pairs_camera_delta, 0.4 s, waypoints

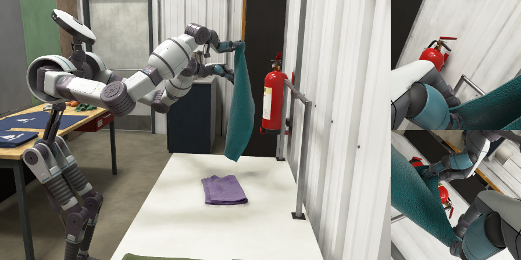R 211 -405 1668, 99 -7 14, -14 8 99, 0, tips 19 51 152, 30 63 155, 6 63 153. L 203 -266 1798, 80 53 -27, -51 37 -78, 0, tips 19 -45 154, 30 -62 155, 5 -62 153. Base. Camera 1502, 0 -97 -26

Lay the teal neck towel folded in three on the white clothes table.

R: position x=+0 y=+1 z=-5 rotation rx=+1.6 ry=-3.9 rz=+0.7 thumb thumb_x=+7 thumb_y=+32 thumb_z=-15 index index_x=-2 index_y=-24 index_z=-12 middle middle_x=+1 middle_y=-8 middle_z=-4 | L: position x=+5 y=-18 z=+17 rotation rx=+9.3 ry=+5.9 rz=+1.5 thumb thumb_x=+6 thumb_y=-36 thumb_z=-16 index index_x=-2 index_y=+25 index_z=-12 middle middle_x=+2 middle_y=+9 middle_z=-4 | base forward=+0 left=+0 turn_left=+0.0
